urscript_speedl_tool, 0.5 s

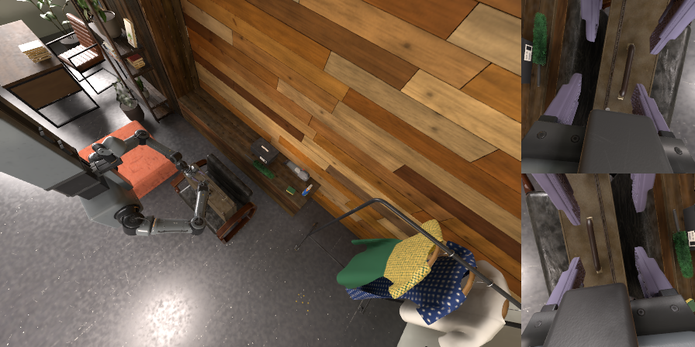R -363 1581 672, -10 83 55, 65 -36 67, 70. L -412 1579 731, 56 82 -9, -64 37 -67, 70. Base. Camera 2123, 7 89 45, 100 -8 0

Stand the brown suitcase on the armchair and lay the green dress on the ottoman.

speedl(in_tool([-0.012, 0.051, -0.198, -0.40, -0.10, -0.09]), a=5) # right
rq_move(64) # right
speedl(in_tool([-0.053, -0.080, -0.206, 0.30, 0.01, 0.27]), a=5) # left
rq_move(65) # left
set_base([0.000, 0.000, 0.000])
